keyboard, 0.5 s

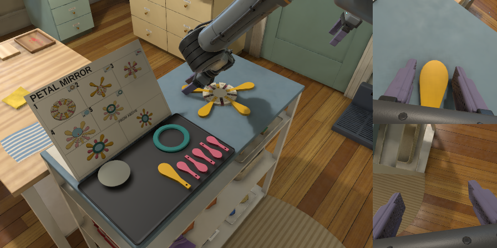R 641 677 1213, -36 93 8, 30 3 95, 94. L 9 793 1012, -63 75 20, 24 -6 97, 54. Base. Camera 813, 0 71 71, 100 0 0

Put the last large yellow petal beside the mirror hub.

L> a10 r37 s66 k1 e5
